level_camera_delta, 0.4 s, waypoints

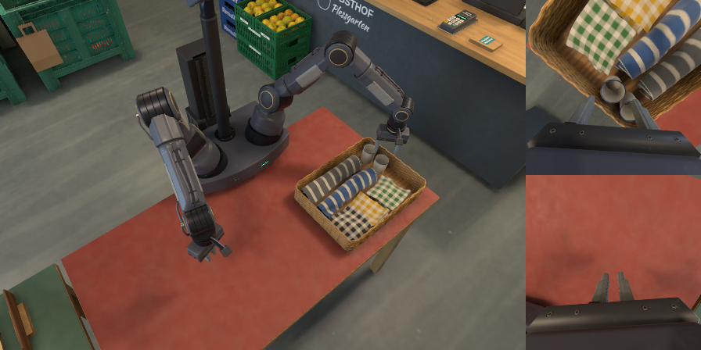R -176 1023 445, 0 100 -1, -56 -1 -83, 16. L 487 1078 917, 0 100 0, -98 0 21, 67. Base. Camera 1216, -1 80 59, 100 1 0

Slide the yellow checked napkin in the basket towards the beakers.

R500500500500500500547 L478472491493486501540 B500500500
